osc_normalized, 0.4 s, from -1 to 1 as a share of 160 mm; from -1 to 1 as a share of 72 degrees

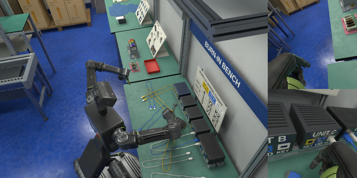R 564 -219 52, 26 11 -96, 38 -93 0, 18, tips 15 23 124, 15 70 126, 6 43 74, -10 40 66, -21 40 59. L 428 401 202, 17 1 -99, 0 -100 -1, 72, tips 15 12 123, 15 -106 124, 6 -43 75, -10 -40 66, -21 -39 59. Base. Camera -217 -885 1498, 35 62 -70, 83 -55 -8

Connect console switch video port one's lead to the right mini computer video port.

[0.119, 0.059, -0.159, -0.002, -0.005, 0.007, 0.61, 0.000, 0.000, 0.000, 0.000, 0.000, 0.000, 0.000, 0.000, 0.000, 0.000, 0.000, 0.000, 0.000, 0.000, 0.000, 0.002, 0.002, -0.002, 0.000, 0.000, 0.000, -0.50, 0.000, 0.000, 0.000, 0.000, 0.000, 0.000, 0.000, 0.000, 0.000, 0.000, 0.000, 0.000, 0.000, 0.000, 0.000, 0.000, 0.000, 0.000]
